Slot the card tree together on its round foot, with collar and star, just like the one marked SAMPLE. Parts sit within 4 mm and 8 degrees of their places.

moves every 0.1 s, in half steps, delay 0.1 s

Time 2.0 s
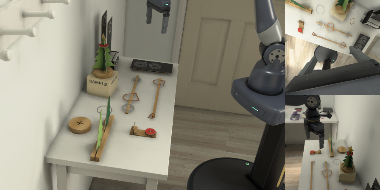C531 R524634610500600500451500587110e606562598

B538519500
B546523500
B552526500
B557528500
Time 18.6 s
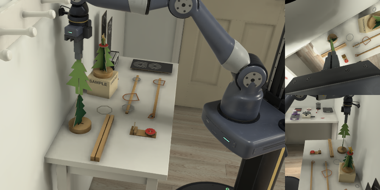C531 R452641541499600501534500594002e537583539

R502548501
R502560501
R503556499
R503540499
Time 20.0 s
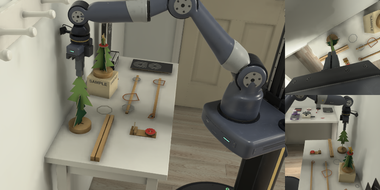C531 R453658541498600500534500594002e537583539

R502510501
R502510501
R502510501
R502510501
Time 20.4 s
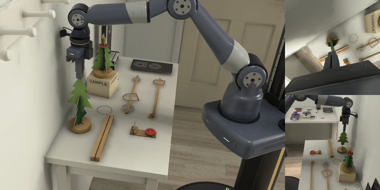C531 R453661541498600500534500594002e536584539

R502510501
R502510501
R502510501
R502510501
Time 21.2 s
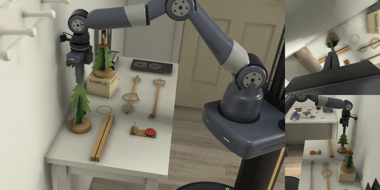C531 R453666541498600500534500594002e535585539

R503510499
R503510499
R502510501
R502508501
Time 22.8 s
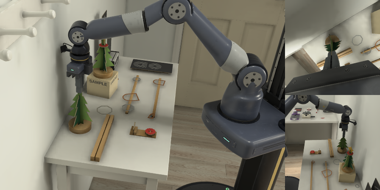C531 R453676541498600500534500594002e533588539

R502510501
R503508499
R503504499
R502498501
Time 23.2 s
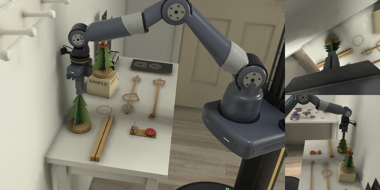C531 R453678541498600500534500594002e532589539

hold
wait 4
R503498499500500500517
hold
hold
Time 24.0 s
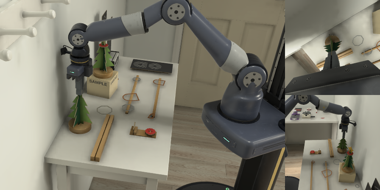C531 R453678541498600500534500594003e532589539

hold
hold
hold
R502478501
R503460502500500500507
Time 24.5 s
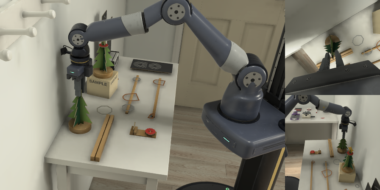C531 R453678541498600500534500594019e532589539

R513458501500498500500
R526472499500496500509
R551494495500494500500
R575514495500492500506
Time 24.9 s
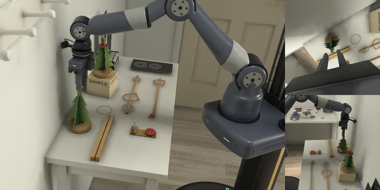C531 R455671541498600500532500595033e536584539

R590528492500492500500
R595536493500494500505
R594538494500494500500
R591540495501494498505
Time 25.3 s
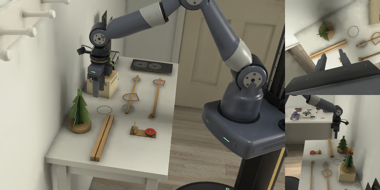C531 R473676539498600500527500596044e546574538

R590544492499494497500
R590546492498494499505
R589546494500494500500
R589548494500494500506
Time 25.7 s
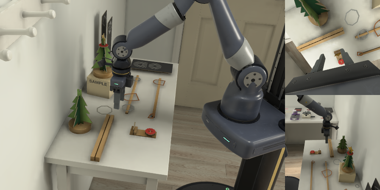C531 R492686538499600500523500597054e553568538

R586550495500494500500
R585554494500494500500
R580558493499492497500
R570558495499492497500
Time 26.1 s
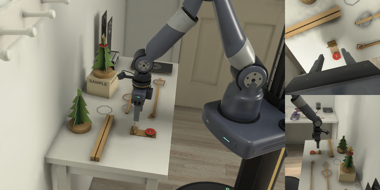C531 R509696537498600500519500598060e555567537

R550550497500494500500
R531538499500496500503
R512520500
R504508500
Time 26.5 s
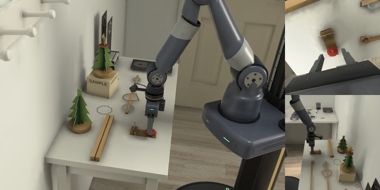C531 R522708535499600500514500599060e550570536

hold
hold
hold
hold
R500510500500500500497
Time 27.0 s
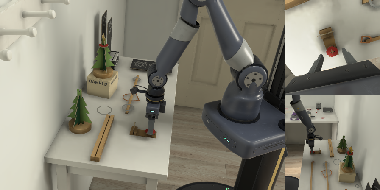C531 R523710535499600500513500599063e550571536

R498520499500500500487
R498524499
R500522500
R500512500
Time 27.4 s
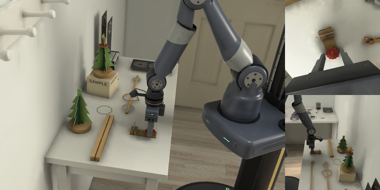C531 R522713535500600500513500599050e546574536

R500504500
hold
R502500501500500500480
hold
hold
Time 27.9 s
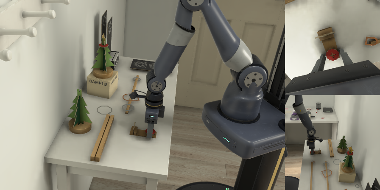C531 R522715535499600500513500599050e545575536

hold
hold
hold
R495478501
R487456502500502500500
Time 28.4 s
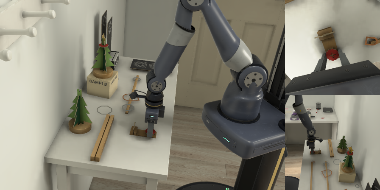C531 R522715535500600500513500599039e545575536

R470436503500506500500
R451424504500506500500
R439420506500506500500
R429420507500506500500
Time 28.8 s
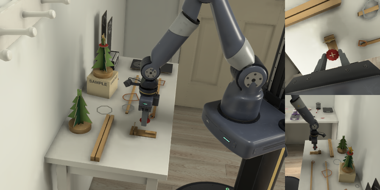C531 R516702536499600500516500599039e553568537

R424428507500506500500
R418430506500506500500
R417436507500506500500
R413440507500506500500
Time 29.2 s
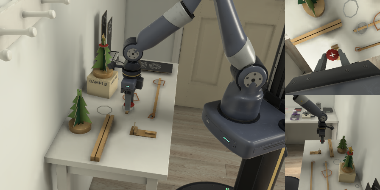C531 R497684537499600500521500598039e557566538

R410446508500506500500
R407450508500506500500
R403456508500506500500
R400466509499508502500
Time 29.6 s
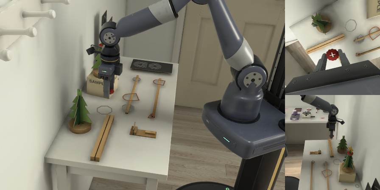C531 R477672539500600500526500597039e551570538

R400480509501508503500
R407496508502508501500
R430512505500506500500
R459522504499506502500
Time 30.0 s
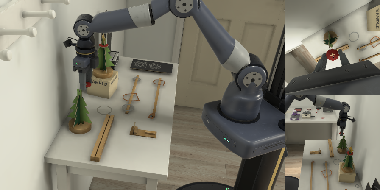C531 R456670540500600500531500595039e538582539

R483516502
hold
hold
hold
hold
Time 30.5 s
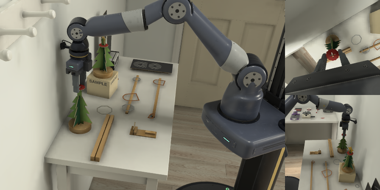C531 R453672541500600500533500594039e533588539

R502500501
R502504501
R502506501
R502506501
R502506501
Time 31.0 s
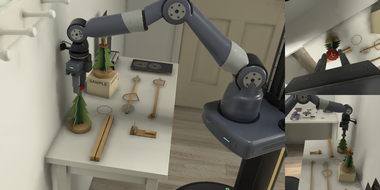C531 R452674541500600500533500594039e533588539

R502508501
R503510499
R503510499
R502510501
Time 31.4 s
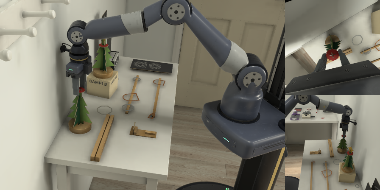C531 R452675541500600500533500594039e532589539

R502510501
R502510501
R503508499
R503510499
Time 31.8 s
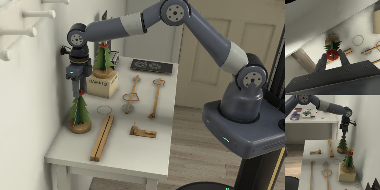C531 R452678541500600500533500594039e532590539

R502510501
R502508501
R502506501
R503506499
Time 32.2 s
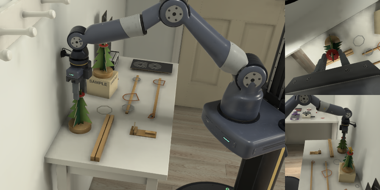C531 R452680541500600500533500594039e531590539

R502498501
hold
R502498501
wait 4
R503496499
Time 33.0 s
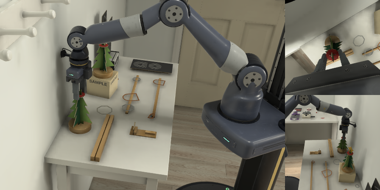C531 R452680541500600500533500594039e531590539

R503494499
hold
R503498502
R503502502
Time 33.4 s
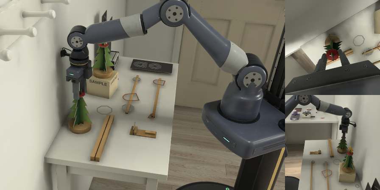C531 R452680541500600500533500594039e531590539

R502506501
R500508500
R502498501
hold
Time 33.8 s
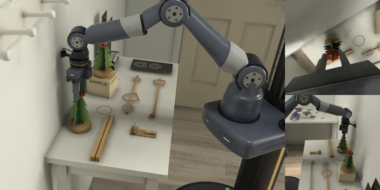C531 R452680541499600500533500594039e531590539

hold
hold
R503498499
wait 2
R502496501
R502492501
R502494501
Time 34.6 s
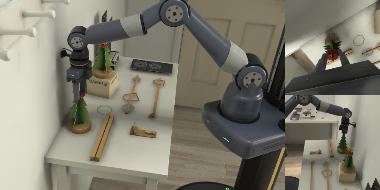C531 R453680541500600500533500594039e531590539

hold
R503504499
R503506499
R502508501
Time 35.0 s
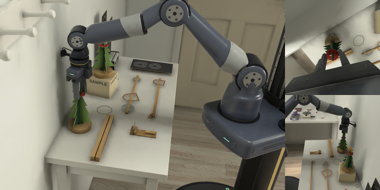C531 R453680541500600500533500594039e531590539

R502498501
hold
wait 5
R502496501
R500494500
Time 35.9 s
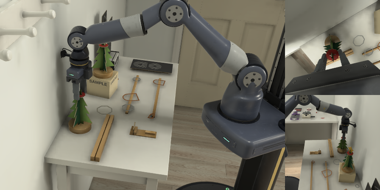C531 R453680541500600500533500594039e531590539

hold
hold
R504502500
R503506502
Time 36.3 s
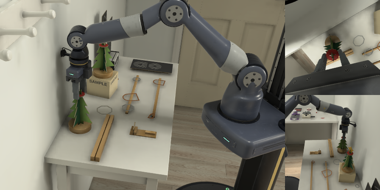C531 R452680541499600500533500594039e531590539

R502508501
R502498501
hold
hold
hold
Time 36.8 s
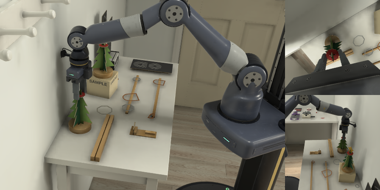C531 R452680541500600500533500594039e531590539

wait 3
R501496498
R501494498
hold
hold
R503502502
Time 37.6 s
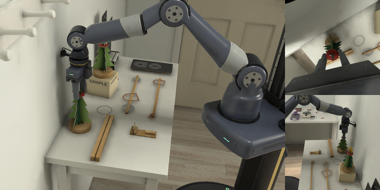C531 R452680540499600500533500594039e531590539

R503504502
R502508501
R502510501
R502510501
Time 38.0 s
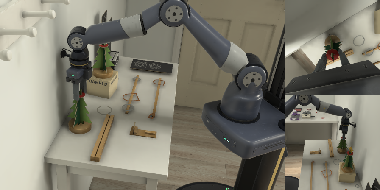C531 R452681541500600500533500594039e531591539

R502510501
R503508499
hold
R502498501
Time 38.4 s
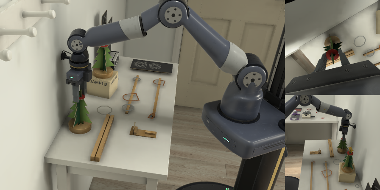C531 R452683541499600500533500594039e530591539

hold
hold
hold
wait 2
R503498499500500500517
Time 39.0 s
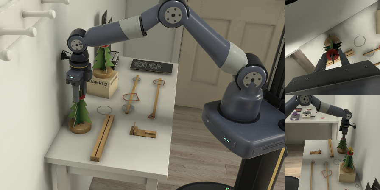C531 R452683541500600500533500594039e530591539

hold
hold
hold
hold
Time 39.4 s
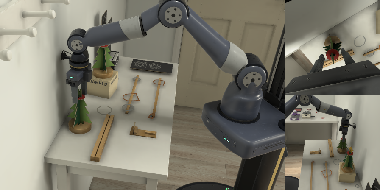C531 R452683541500600500533500594056e530591539

hold
R502476501
R502454501
R504440500500504500500
R510438499500512500492
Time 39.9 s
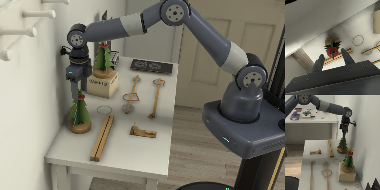C531 R452677541500600500534500594056e532590539

R529452498500532500500
R555472497500548500491
R579492495500558500500
R594508494500560500495
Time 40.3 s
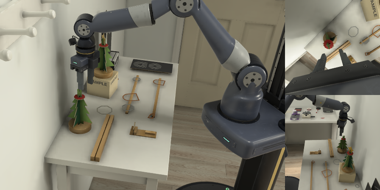C531 R458669540500600500553500585044e538582539

R595526495500558500500
R595536495500556500496
R594546494500554500500
R588552496500552500496
